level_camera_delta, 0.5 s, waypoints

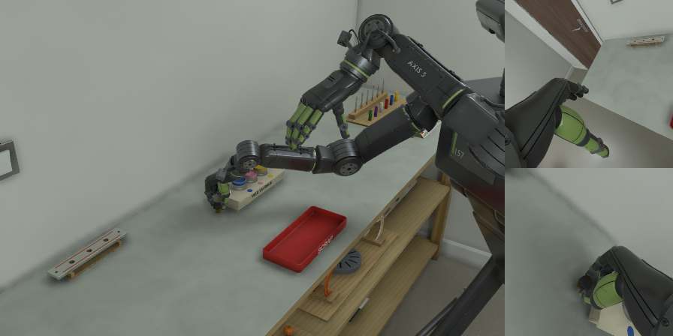R -103 856 1414, 0 100 1, -81 -1 58, 11, tips 14 30 124, 15 66 125, 7 44 63, -10 43 56, -22 42 51. L 132 434 974, 0 100 0, 95 0 31, 96, tips 15 12 123, 21 -106 124, 4 -106 125, -13 -107 122, -28 -104 102. Base. Camera 885, 0 46 89, 100 0 0

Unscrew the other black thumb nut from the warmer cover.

R500501501500500500509t501492500i501506500m500499503r500498502l500499501 L500500500 B500500500
